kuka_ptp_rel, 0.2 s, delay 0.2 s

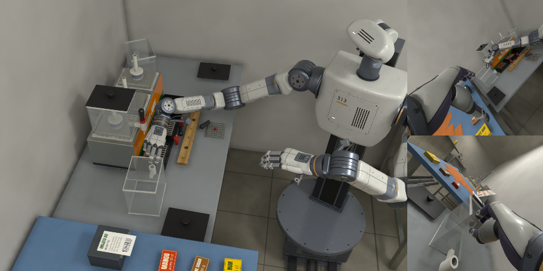R joints 9 50 26 73 92 -60 -68, 562 -598 169, 53 3 -85, 76 42 49, 0, tips 14 37 123, 23 52 124, 4 52 125, -10 43 56, -22 41 51. L joints 84 7 -42 69 97 -82 -30, 573 -88 458, 0 -36 -93, 0 93 -36, 96, tips 15 12 123, 21 -106 124, 4 -106 125, -13 -107 122, -28 -104 102. Torso joints 621. Base. Camera 1433 153 1527, -59 -35 -73, -52 85 1

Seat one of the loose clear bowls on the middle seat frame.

R: PTP_REL {A1 -2.16, A2 0.38, A3 1.34, A4 4.40, A5 -3.52, A6 3.74, A7 6.80}
L: PTP_REL {A1 -0.01, A2 0.06, A3 0.02, A4 0.14, A5 0.01, A6 0.00, A7 0.08}
